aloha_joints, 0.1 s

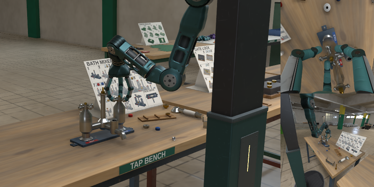R joints -27 10 115 -39 -109 -124, 408 101 1015, -5 1 -100, -68 73 4, 43, tips 0 -25 152, 27 15 152, -29 17 152. Torso joints 825. Base. Camera -918 1283 1465, 69 -68 -24, -70 -72 1
[-0.480, 0.169, 2.003, -0.686, -1.907, -2.171, 0.29, 0.000, -0.025, 0.152, 0.027, 0.015, 0.152, -0.029, 0.017, 0.152, 0.825, 0.000, 0.000, 0.000]

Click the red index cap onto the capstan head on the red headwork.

[-0.480, 0.169, 2.003, -0.686, -1.907, -2.171, 0.27, 0.000, -0.027, 0.152, 0.024, 0.013, 0.152, -0.026, 0.015, 0.152, 0.825, 0.000, 0.000, 0.000]
